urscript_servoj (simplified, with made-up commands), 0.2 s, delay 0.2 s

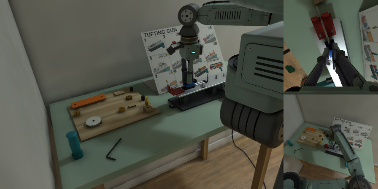R joints 89 109 -79 115 112 -91 146, 598 -196 110, 0 0 -100, 88 -47 0, 8. Torso joints 593. Base. Camera 58 382 457, 75 -48 -46, -58 -81 -9
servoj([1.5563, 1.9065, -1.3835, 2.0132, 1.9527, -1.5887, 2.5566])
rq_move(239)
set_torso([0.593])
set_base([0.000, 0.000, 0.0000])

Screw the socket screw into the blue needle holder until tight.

servoj([1.5671, 1.9474, -1.4013, 2.0198, 1.9785, -1.5520, 2.8900])
rq_move(217)
set_base([0.000, 0.000, 0.0002])
